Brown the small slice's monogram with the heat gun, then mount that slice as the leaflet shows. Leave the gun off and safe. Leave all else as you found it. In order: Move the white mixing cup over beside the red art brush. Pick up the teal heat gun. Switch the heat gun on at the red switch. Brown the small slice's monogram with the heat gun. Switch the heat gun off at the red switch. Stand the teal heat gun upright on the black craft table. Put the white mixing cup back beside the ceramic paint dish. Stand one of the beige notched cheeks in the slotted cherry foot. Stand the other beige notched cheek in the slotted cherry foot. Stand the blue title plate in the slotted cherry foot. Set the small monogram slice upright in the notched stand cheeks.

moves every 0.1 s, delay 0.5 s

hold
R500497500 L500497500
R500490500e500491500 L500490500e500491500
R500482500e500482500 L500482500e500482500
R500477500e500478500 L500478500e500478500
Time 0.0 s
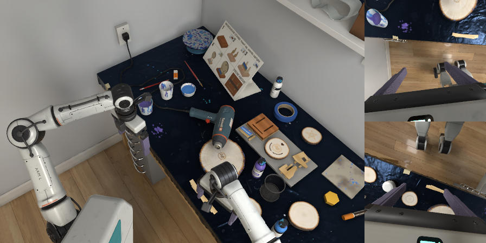C554 R528759338500600500427500569128e559704270 L454742396500600500573500431128e384684370

R500478500e500479500 L500478500e500479500
R500482500e500480500 L500481500e500480500
R500489500e501486500 L500489500e499486501
hold
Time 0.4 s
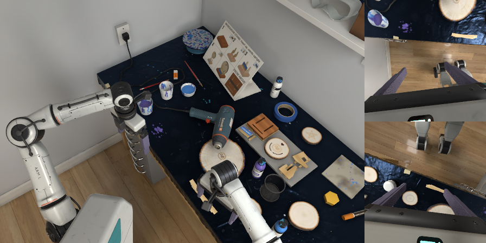C554 R528754338500600500427500569128e559700270 L454737396500600500573500431128e384680370

hold
hold
hold
hold
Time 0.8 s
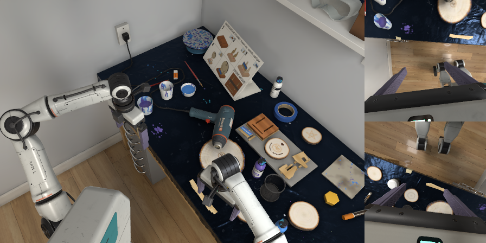C554 R528746338500600500427500569128e559691270 L454729396500600500573500431128e384672370

B500500503
B500500513
B500500526
R499500501 L499500500 B500500540
B500500551
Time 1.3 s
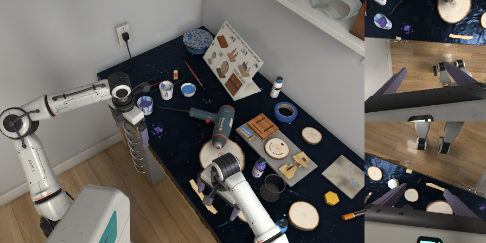C554 R528747338500600500427500569128e559691270 L454729396500600500573500431128e384672371

L498500500 B500500561
R499500500 B500500568
B500500572
B500500573
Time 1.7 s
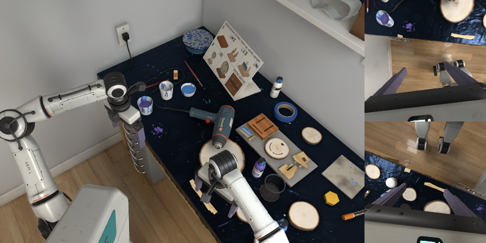C554 R524747342500600500424500565128e558691278 L447729396500600500576500435128e377672366

L500500500 B500500572
B500500569
B500500563
B500500554
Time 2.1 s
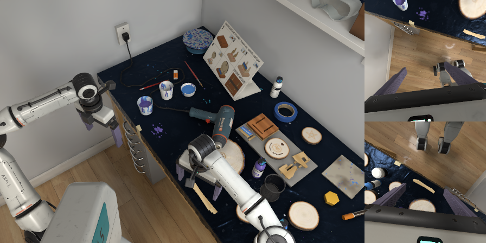C554 R508747356500600500413500549128e553691301 L422729394500600500587500451128e358672350

L501500500 B500500543
R501500500 B500500530
B500500517
R502500500 L502500501 B502500505
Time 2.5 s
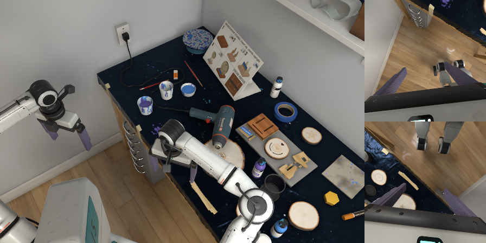C554 R487747368500600500404500529128e543691323 L395729386500600500596500471128e342672330

B510500500
B521500499
B534500500
B544500500
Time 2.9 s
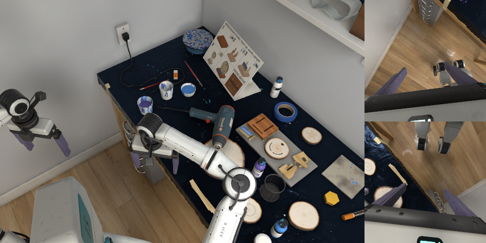C554 R475747372500600500402500517128e537691333 L381729380500600500599500483128e336672319

B552500500
B558500500
B563500500
B565500500
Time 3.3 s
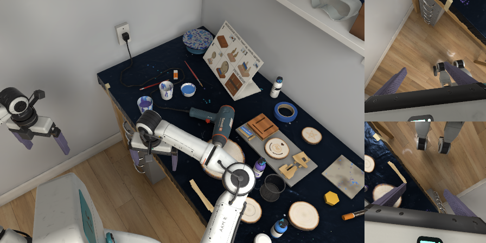C554 R476746378500600500401500517128e539691341 L382729385500600500599500483128e338672328

B564500500
B560500499
B555500499
B548500500
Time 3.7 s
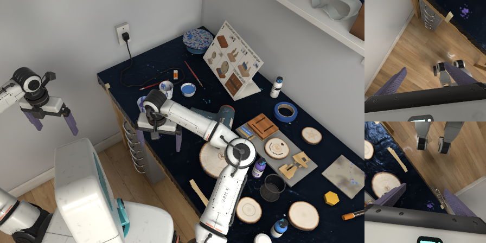C554 R480746401500600500401500517128e543691365 L386729409500600500599500483128e342672353

B540500500
B530500500
B518500500
B506500499
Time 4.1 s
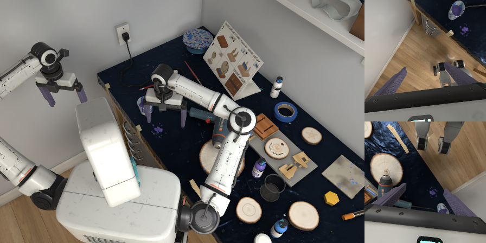C554 R485747429500600500402500517128e548692391 L391729436500600500599500483128e347672380

B500500493
B499500482
B500500469
L501500501 B500500457
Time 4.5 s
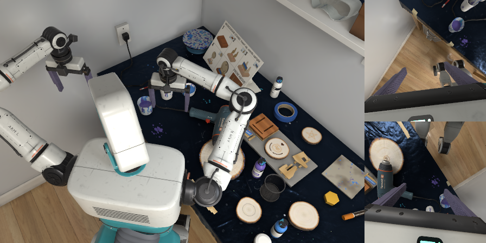C554 R488747444500600500402500517128e550692404 L394730452500600500599500483128e349672392

R501500500 B501500447
R501500499 L501500500 B501500438
B500500432
L501500500 B500500427
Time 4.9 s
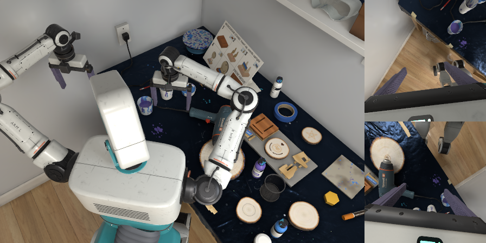C554 R492747443500600500402500521128e554691400 L398729455500600500598500479128e352672398

B500500425
B500500424
B500500426
B500500429
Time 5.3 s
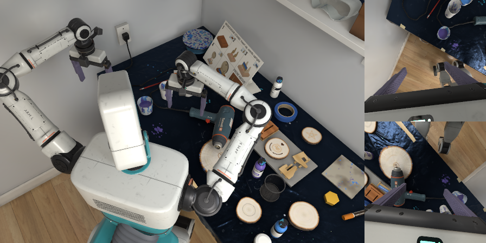C554 R509747436500600500407500537128e564692381 L419729464500600500593500463128e365672417

B500500435
B500500443
B500500453
L499500500 B500500463
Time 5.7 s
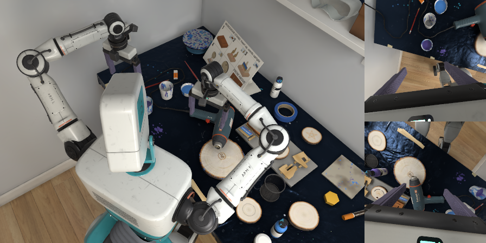C554 R528747424500600500417500555128e569692362 L445729469500600500584500445128e380672432

B500500475
L499500501 B500500488
R499500501 L498500501
hold
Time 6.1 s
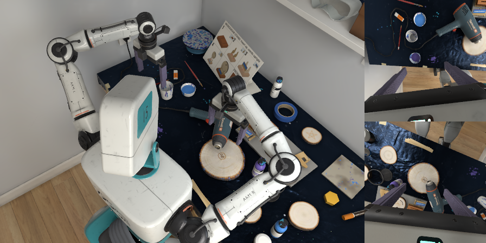C554 R545747406500600500431500572128e572692336 L474729468500600500570500428128e404672447

hold
hold
R499500500501500501460 L501500501501499499480
R496497503506501507460 L504503509505496496500
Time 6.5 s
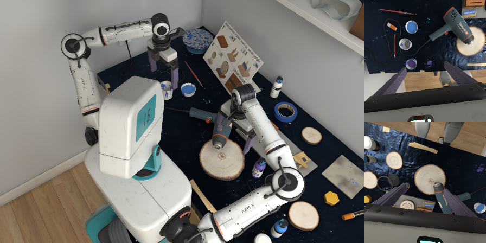C554 R549747401500600500435500576128e571692330 L482729467500600500565500424128e409672449

R492494506512503514460 L508506518511492492500
R490492508515504519500 L512508528518487487500
R488491508516505521460 L515508536524484483500
R487490508516507522460 L515506541527485481500
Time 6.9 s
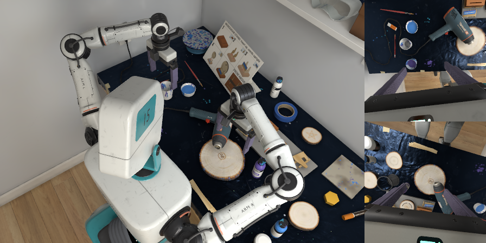C554 R548747401500600500435500576128e572692330 L481729467500600500565500424128e408672449

R488489509515508522460 L513502542528486479500
R489488509514509522460 L511496541529489478500e479517501
R490487509513510522462e507523471 L508492539530493479500e482519504
R493488508511510521500 L506489535529497481500e483522505
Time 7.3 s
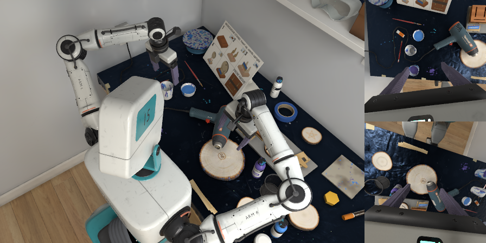C554 R545744404479596519442472576088e578700319 L485732477513597521576504435108e401674448

R496489507510511519500 L505487530527501483500
R497492506508510516500 L504488522523504486500e482537510
R499494505506507512500 L502491513517506490500e483535506
R500496504504506509500 L501493509514506494500
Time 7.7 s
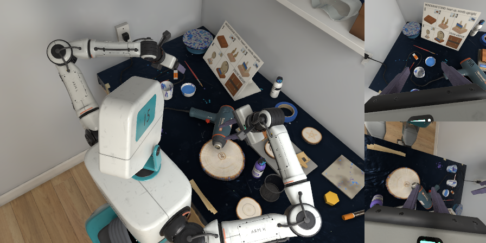C554 R539739408454578543466440572021e583711306 L491732495532571562588501452108e393680449

R500497504504506508500 L501495508513506495500
R500496504504506508500 L501495508513506495500
R501496504504507510500 L504496505513510496500
R503496504505509512500 L505500502513516499500
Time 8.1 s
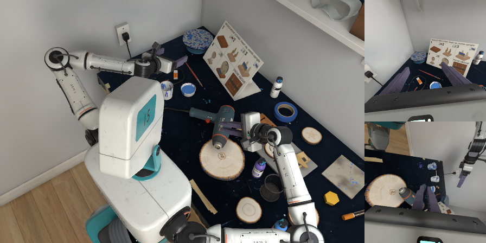C554 R538735411444557561495425566012e584718297 L493728506548536580586498450108e385694452

R504496505506510513500 L503505501512519501500
R504497505505509512500 L501511500509518503500
R504498504504508509500 L499515499505515505500
R505499503503508507500 L498515497502513506500
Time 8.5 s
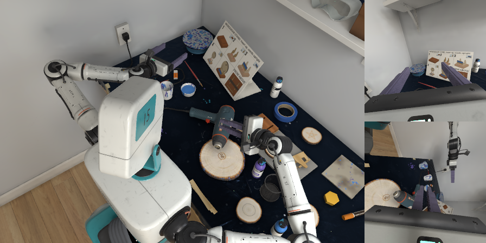C554 R538733413444546569511421561012e583722293 L494725509558516580580501441108e379707451

R504500503503507507500 L498514496501512506500
R504500503503507508500 L498514497501512506500
R505500503502507508500 L497516498501512507500
R505501503502507507500 L494517498499511509500
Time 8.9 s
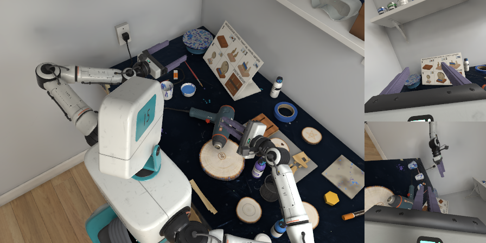C554 R540732415448530580533421551012e582727287 L495728509577506563562513423108e373704445

R505502503502507506500 L493518498497509510500
R506502502502508506500 L493518498497509509500
R506501502503508506500 L493518497497510509500
R506502503503508507500 L492517497497510509500
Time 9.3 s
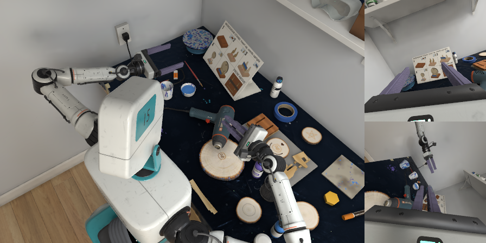C554 R542731416454521586547423543012e581729283 L494734508587512548545520413108e369711443

R508504503502509507500 L488520497496509511500
R508504502502509508500 L485522498494509514500
R508504501503510508500e501470502 L482524498493509515500e504499504
R511506502503511508500e501473505 L481525498493509515500e509498508
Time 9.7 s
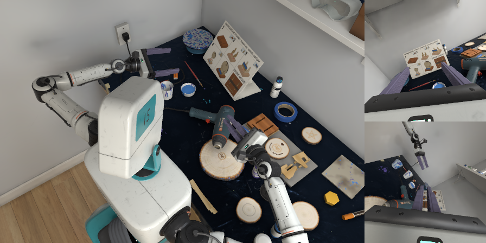C554 R544732417462515591558427536012e581729281 L491741507590525536531522407108e368718442

R516511502503516510500e502481509 L474529499491510519500
R520517501503521513500 L468536499489510524500
R523522499503524513500 L474537499491508520500
R523526497503525512500 L486536498494505514500
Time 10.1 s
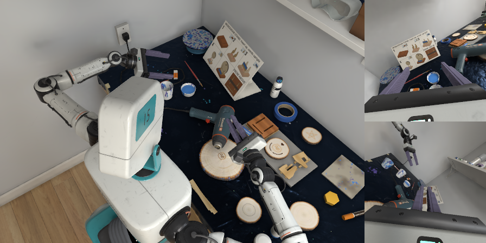C554 R547733418474506596571434523012e581720280 L485751506588544518511518402108e370719445

R522529494503526511500 L497528499497503508500
R521530491502526510500 L503519500499501503500
R519530490502525508500e501529537 L503510500
R516528490501523506500e497529538
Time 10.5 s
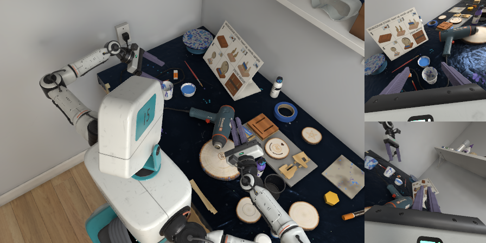C554 R554739418500499600584446499012e582716286 L474765505572569498493505400108e376719451

R512521492501518504500
R507513494501511503500
R504506497501506502500
hold
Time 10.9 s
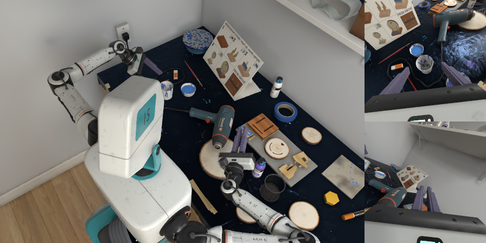C554 R564752415537498593585460465012e583728301 L472776505565575492488500401108e379721453

R500500500
R500500500
hold
hold
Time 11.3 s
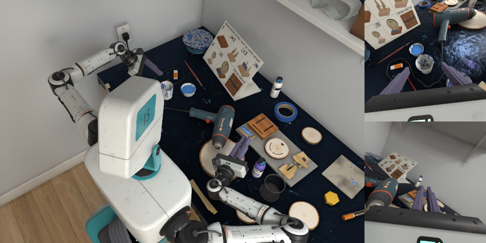C554 R568760412557500582577466446012e582736309 L472776505565575493489500401108e379721453

L509510499
L517520498
L520523498
L518521499
L515518499
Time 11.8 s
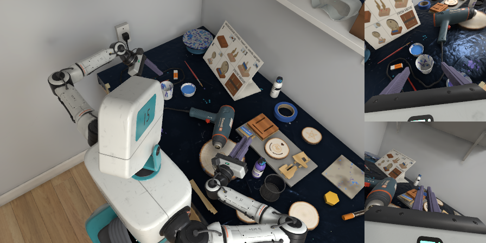C554 R568760412558500581577466445012e582736310 L472776505565575493489500401108e379721453

L512514499
L506507499
L502502499
hold
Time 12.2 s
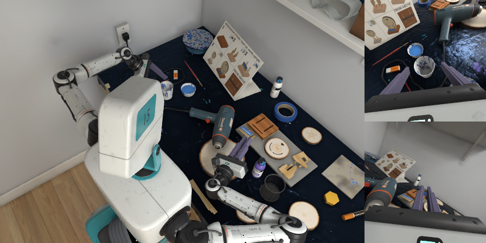C554 R568760412558500581577466445012e582736310 L479784504565575492488500401108e382722456

hold
L500500500500500500497
L500499500500500500497
L500499500500500500497
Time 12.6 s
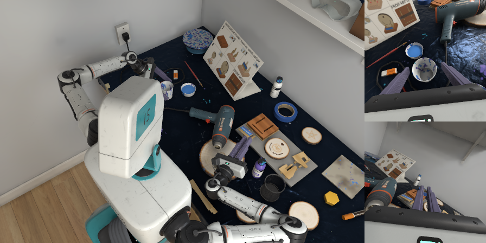C554 R568760412558500581577466445012e582736310 L483789504565575493489500401108e386724458

hold
L500500500500500500497
hold
L500500500500500500497
hold
L500500500500500500497
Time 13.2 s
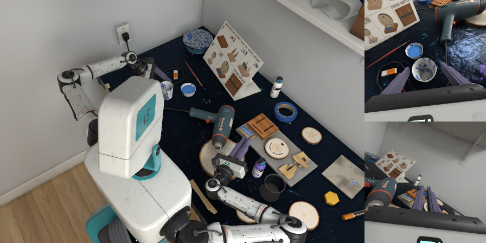C554 R568760412558500581577466445012e582736310 L483788504565575493489500401105e385724458

hold
L500500500500500500497
hold
L500500500500500500497
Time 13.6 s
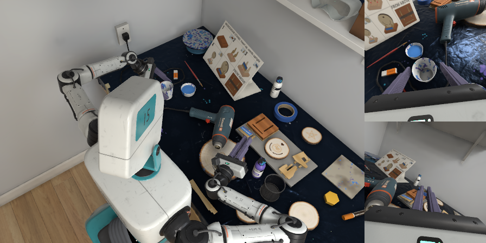C554 R568760412558500581577466445012e582736309 L483788504565575493489500401099e385724458

hold
L500500500500500500497
hold
L500500500500500500497
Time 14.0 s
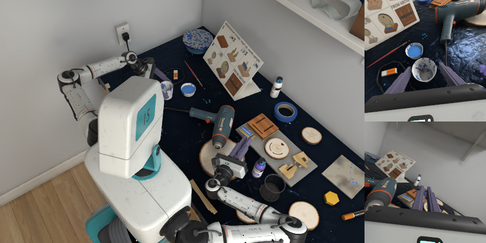C554 R568760412558500581577466445012e582736309 L483788504565575493489500401093e385724458

hold
L500500500500500500497
hold
L500500500500500500497
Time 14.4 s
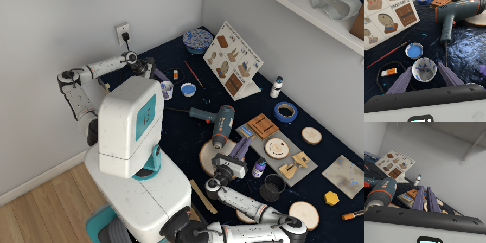C554 R568760412558500581577466445012e582736309 L483788504565576493489500401087e385724458

hold
L500500500500500500497
hold
L500500500500500500497
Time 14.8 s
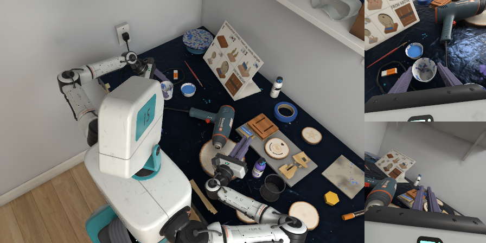C554 R568760412558500581577466445012e582736310 L483788504565576493489500401081e385724458

hold
L500500500500500500497
hold
L500500500500500500497
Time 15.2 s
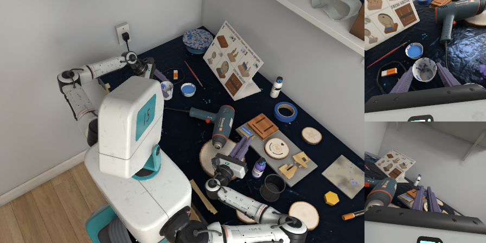C554 R568760412558500581577466445012e582736310 L483788504565576493489500401075e385724458

hold
L500500500500500500497
L500500500500500500497
L500500500500500500497
L500500500500500500497
L500498500500500500497
L500488500500500500497
L502477501500500500497
L513475502500500500497
L525479503500500500497
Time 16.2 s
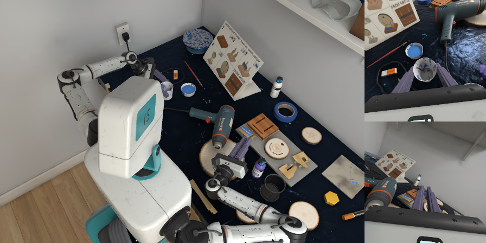C554 R568760412558500581577466445012e582736310 L483788504565576493489500401069e385724458

L531487504500500500497
L534492504500500500497
L539496504500500500497
L544497505500500500497
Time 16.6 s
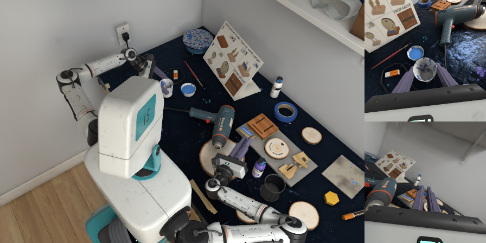C554 R568760412558500581577466445012e582736310 L485780504565575493489500401069e386724458

L549498506500500500497
L553499506500499499497
L552501506501499499497e546501510
L548502506501500500497
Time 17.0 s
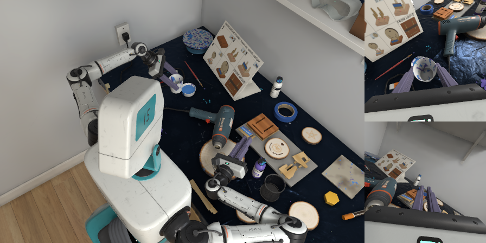C554 R568760412558500581577466445012e582736310 L501776506565576492488500401069e398727464

L542502506501500500497
L537505505500499500497
L534508505500499500497
L531513504501500500497
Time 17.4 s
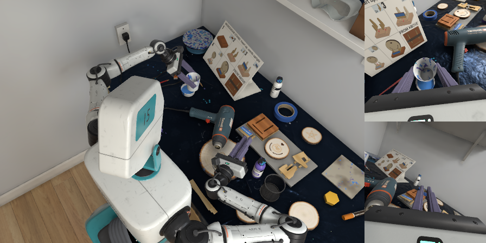C554 R568760412558500581577466445012e582736310 L523776508565575492488499401069e418729470

L519519502
L507522501
L500519501500499499500
L500514500
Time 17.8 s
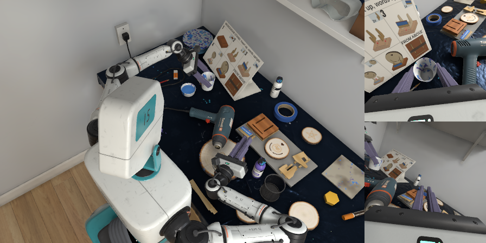C554 R568760412558500581577466445012e582736310 L540778510565576492488499401069e437729470

L500508500
hold
L499501500
hold
